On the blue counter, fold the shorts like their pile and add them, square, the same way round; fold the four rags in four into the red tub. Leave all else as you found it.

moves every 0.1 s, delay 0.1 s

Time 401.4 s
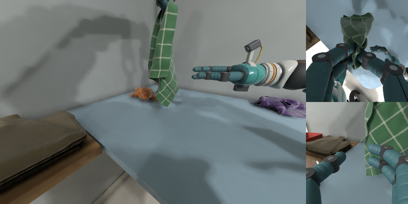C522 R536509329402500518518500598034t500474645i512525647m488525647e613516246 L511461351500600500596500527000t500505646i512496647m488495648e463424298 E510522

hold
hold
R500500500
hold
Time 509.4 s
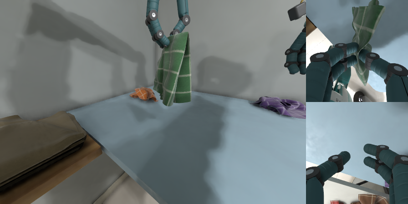C522 R595504314500600500519500598021t500481646i512518646m488518647e623441245 L507490319500600500597500525000t500510645i512495646m488495646e435434303 E510522

hold
hold
hold
hold
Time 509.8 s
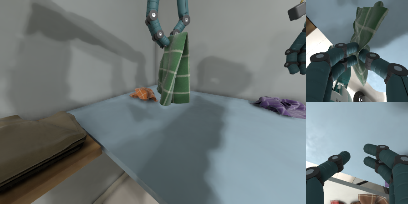C522 R595505314500600500519500598021t500481646i512518646m488518647e623441245 L507490319500600500597500525000t500510645i512495646m488495646e435434303 E510522

hold
hold
hold
hold
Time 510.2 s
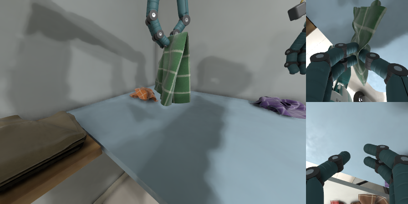C522 R595505314500600500519500598021t500481646i512518646m488518647e623441245 L507490319500600500597500525000t500510645i512495646m488495646e435434303 E510522

hold
hold
hold
hold
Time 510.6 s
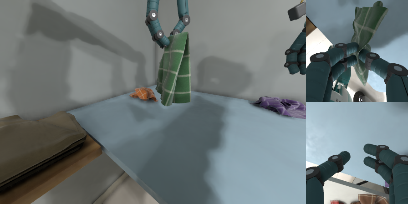C522 R595505314500600500519500598021t500481646i512518646m488518647e623441245 L507490319500600500597500525000t500510645i512495646m488495646e435434303 E510522

hold
hold
hold
hold
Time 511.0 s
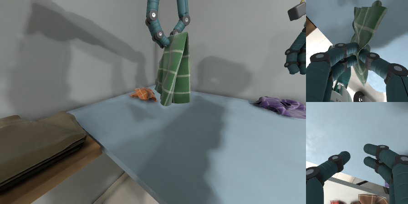C522 R595505314500600500519500598021t500481646i512518646m488518647e623441245 L507490319500600500597500525000t500510645i512495646m488495646e435434303 E510522

hold
hold
B500500502
B500500510
B500500522
